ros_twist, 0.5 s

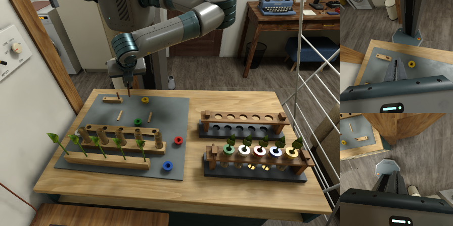R 373 -142 1260, 0 0 -100, 0 -100 0, 2. L 495 279 1016, -35 -42 -84, -66 74 -10, 6. Base. Camera 998 744 1485, -62 -33 -71, -43 90 -5

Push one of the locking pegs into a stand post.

right_twist: {linear: {x: 0.000, y: 0.001, z: 0.000}, angular: {x: 0.00, y: 0.00, z: 0.00}}
right_gripper: {position: 0.006}
left_twist: {linear: {x: -0.048, y: 0.216, z: -0.017}, angular: {x: 0.40, y: -0.57, z: -0.17}}
left_gripper: {position: 0.000}
cmd_vel: {linear: {x: 0.000, y: 0.000}, angular: {z: 0.000}}
